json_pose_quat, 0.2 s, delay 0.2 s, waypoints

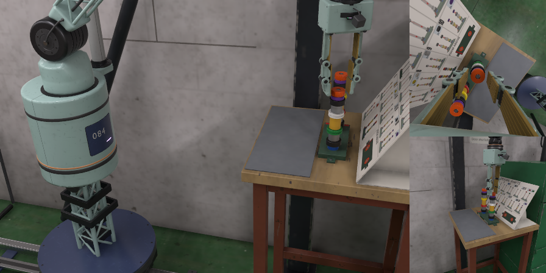R 911 178 1082, 0 0 -100, -80 -59 0, 51. Base. Camera 1267 -1086 1653, -47 73 -49, 86 51 -5
{"arm": {"position": [0.911, 0.178, 1.082], "rotation": [0.000, 0.893, -0.451, 0.001], "gripper": 0.051}, "base": [0.000, 0.000, 0.000]}

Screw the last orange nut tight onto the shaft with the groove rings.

{"arm": {"rotation": [0.000, 0.957, -0.289, 0.001]}}
